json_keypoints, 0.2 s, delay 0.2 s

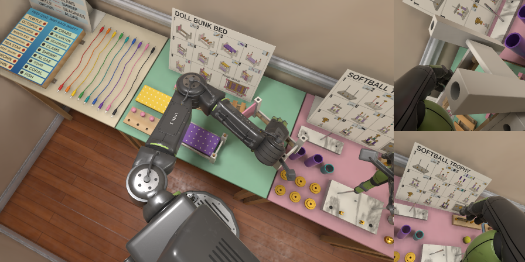R 480 -136 1204, 0 1 -100, 100 0 -1, 96, tips 15 -12 123, 21 106 124, 4 106 125, -13 107 122, -28 104 102. L 450 107 961, -1 28 -96, -100 4 3, 96, tips 16 21 119, 21 -113 120, 5 -112 124, -12 -109 120, -28 -103 102. Base. Camera 98 77 1829, 20 24 -95, 75 -66 -1
{"right": {"points": [480.8, -137.1, 1324.4, 422.2, -136.3, 1204.7, 538.2, -136.5, 1204.1], "thumb": [15.0, -12.0, 123.1], "index": [21.1, 105.6, 124.2], "middle": [4.0, 106.3, 125.3], "ring": [-12.5, 106.7, 121.6], "little": [-28.1, 104.4, 102.2]}, "left": {"points": [452.1, 73.1, 1075.7, 392.5, 109.6, 962.2, 508.4, 105.0, 959.1], "thumb": [15.5, 21.1, 118.6], "index": [21.0, -112.8, 119.7], "middle": [4.7, -111.6, 123.7], "ring": [-12.1, -109.1, 120.0], "little": [-28.2, -103.5, 102.2]}, "base": [0.0, 0.0, 0.000]}

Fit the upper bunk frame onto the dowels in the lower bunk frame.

{"right": {"points": [476.6, -128.4, 1326.8, 418.4, -128.6, 1206.9, 534.4, -128.6, 1206.8]}, "left": {"points": [449.0, 79.7, 1077.1, 389.7, 115.6, 963.3, 505.5, 110.9, 960.5], "thumb": [11.5, 8.8, 121.7], "index": [21.1, -96.2, 124.6], "middle": [2.8, -99.6, 124.7], "ring": [-11.0, -103.0, 122.2]}, "base": [-32.5, 75.9, -0.002]}
